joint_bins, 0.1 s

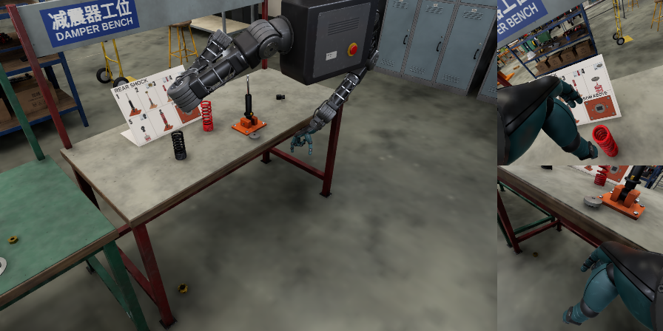R joints 25 42 -112 110 -27 -43 102, 115 -41 775, -25 23 -94, 86 50 -11, 52, tips 15 1 125, 15 92 125, 6 44 74, -10 41 66. L joints 23 58 -33 135 25 -91 81, 470 256 1133, 13 -11 -98, -88 -46 -7, 78, tips 15 0 124, 24 -93 126, 6 -94 125, -10 -40 66. Torso joints 520. Base. Camera -925 945 1748, 67 -43 -60, -56 -83 -3

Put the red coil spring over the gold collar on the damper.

128 128 128 128 128 128 128 137 128 128 128 128 128 128 128 128 128 128 128 128 123 119 122 120 110 124 145 190 128 123 128 128 129 128 128 128 128 128 128 128 128 128 128 128
